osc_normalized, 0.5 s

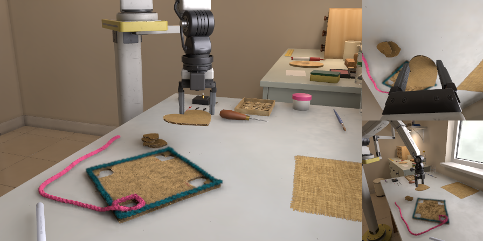R 595 -21 841, 0 0 -100, 44 90 0, 57. Camera 1305 -380 1068, -87 39 -30, 41 91 0

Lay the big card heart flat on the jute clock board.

[0.405, -0.576, -0.086, 0.000, 0.000, 0.000, -0.50]
